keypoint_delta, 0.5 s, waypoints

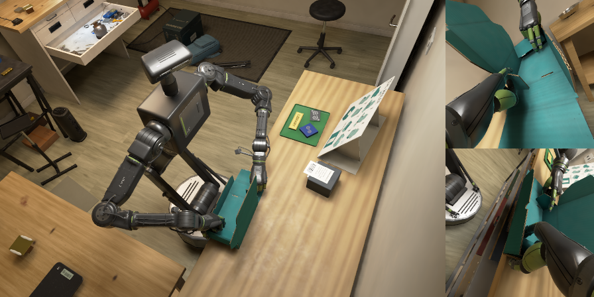R -177 1247 507, 6 96 -26, 66 16 74, 68, tips 16 18 125, 22 99 126, 4 102 128, -10 41 63, -22 40 57. L 13 1279 705, -6 93 -35, 13 36 93, 0, tips 22 -86 81, 26 -140 100, 6 -40 64, -10 -38 58, -22 -38 54. Base. Camera 2138, -8 79 60, 99 11 0

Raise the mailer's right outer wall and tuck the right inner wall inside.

R488495490538515535517488515t501505500i500500501m500500500r500500501l501500501 L501505501500501502501502502t501499497i497505505m500500500r500500500l500500500 B500500500
